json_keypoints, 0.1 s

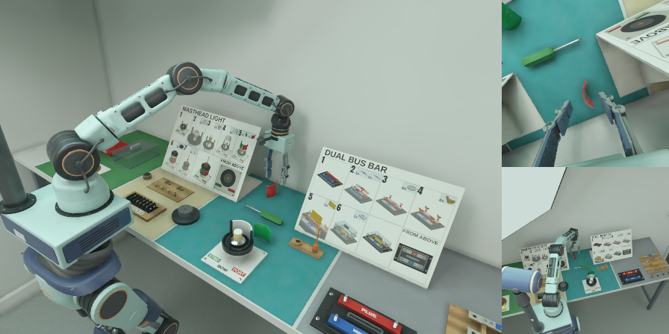R 595 -328 92, 0 -1 -100, 22 97 -1, 62. Base. Camera -367 -749 712, 76 42 -49, 51 -86 4
{"arm": {"points": [595.1, -327.5, 211.6, 585.5, -368.1, 91.9, 603.9, -288.5, 91.3]}, "base": [0.0, 0.0, 0.000]}

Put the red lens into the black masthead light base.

{"arm": {"points": [593.6, -328.3, 209.6, 584.8, -368.7, 89.8, 603.0, -289.1, 89.4]}, "base": [0.1, 0.1, 0.000]}
